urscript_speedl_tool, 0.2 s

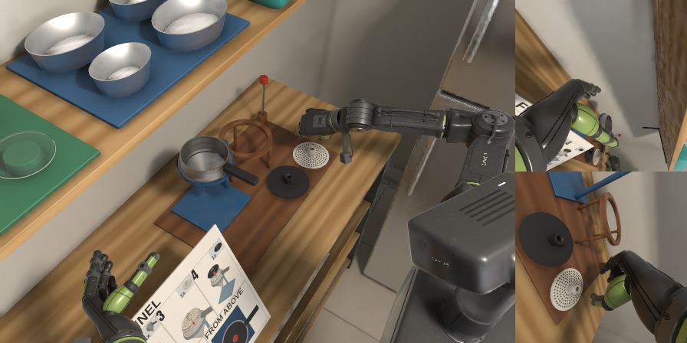R 182 943 956, 6 85 51, -99 -2 15, 30, tips 15 16 124, 15 78 125, 6 43 74, -10 40 66, -22 39 60. L -197 675 391, 22 -11 97, 87 -43 -25, 96, tips 15 12 123, 21 -106 124, 4 -106 125, -13 -107 122, -28 -104 102. Base. Camera 1060, 2 76 66, 100 -3 0

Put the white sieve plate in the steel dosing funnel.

speedl(in_tool([-0.005, -0.060, 0.129, -0.11, 0.04, -0.30]), a=5) # right
rq_move(176) # right
set_thumb([0.000, 0.000, 0.000]) # right
set_index([0.000, 0.000, 0.000]) # right
set_middle([0.000, 0.000, 0.000]) # right
set_ring([0.000, 0.000, 0.000]) # right
set_little([0.000, 0.000, 0.000]) # right
speedl(in_tool([0.000, -0.001, 0.002, 0.00, 0.00, 0.00]), a=5) # left
rq_move(0) # left
set_thumb([0.000, 0.000, 0.000]) # left
set_index([0.000, 0.000, 0.000]) # left
set_middle([0.000, 0.000, 0.000]) # left
set_ring([0.000, 0.000, 0.000]) # left
set_little([0.000, 0.000, 0.000]) # left
set_base([0.000, 0.000, 0.00])
